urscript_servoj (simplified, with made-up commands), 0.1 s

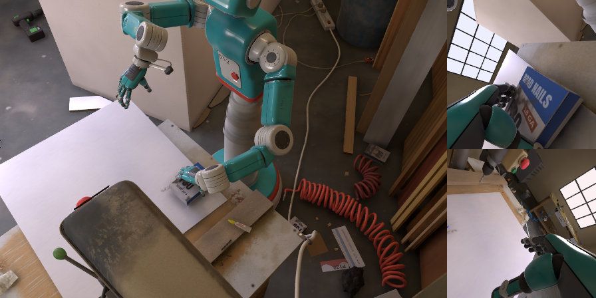R joints 112 19 -73 90 68 -98 66, 415 -15 258, 0 0 -100, 100 0 0, 63, tips 10 -8 81, 14 69 82, 3 70 83, -8 70 80, -19 69 68. L joints 51 37 -30 71 89 -86 -84, 401 161 27, 12 -12 -99, 6 99 -11, 63, tips 10 16 77, 14 -76 78, 3 -72 82, -8 -72 80, -19 -68 68. Torso joints 235. Camera 772 647 1038, -42 -41 -81, -71 70 1
right: servoj([1.9583, 0.3377, -1.2800, 1.5784, 1.1820, -1.7112, 1.1549])
right: rq_move(0)
right: set_thumb([0.010, -0.008, 0.081])
right: set_index([0.014, 0.069, 0.082])
right: set_middle([0.003, 0.070, 0.083])
right: set_ring([-0.008, 0.070, 0.080])
right: set_little([-0.019, 0.069, 0.068])
left: servoj([0.8899, 0.6457, -0.5174, 1.2310, 1.5521, -1.5035, -1.4653])
left: rq_move(0)
left: set_thumb([0.010, 0.016, 0.077])
left: set_index([0.014, -0.076, 0.078])
left: set_middle([0.003, -0.072, 0.082])
left: set_ring([-0.008, -0.072, 0.080])
left: set_little([-0.019, -0.068, 0.068])
set_torso([0.235])

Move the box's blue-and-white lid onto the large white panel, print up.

left: rq_move(18)
left: set_thumb([0.010, 0.007, 0.081])
left: set_index([0.014, -0.073, 0.080])
left: set_middle([0.003, -0.068, 0.083])
left: set_ring([-0.008, -0.069, 0.081])
left: set_little([-0.019, -0.069, 0.068])
